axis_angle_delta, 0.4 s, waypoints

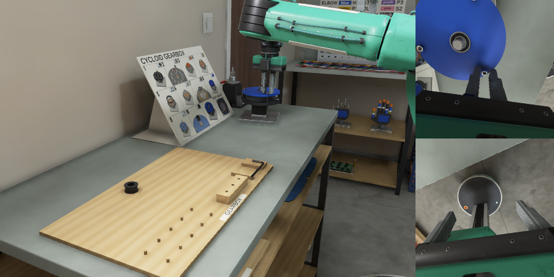R 347 -140 377, 0 1 -100, 0 -100 -1, 110. L 624 -35 125, 0 1 -100, -99 -10 0, 16. Base. Camera -23 1126 403, 59 -74 -33, -78 -62 0

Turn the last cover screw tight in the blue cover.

right position: 0.0 0.0 0.0; rotation: -1.00 -0.01 0.01 0.7
left position: 0.0 0.0 0.0; rotation: 0.00 0.01 -1.00 43.1; gripper: 0.0
base: 0.0 -0.1 0.0
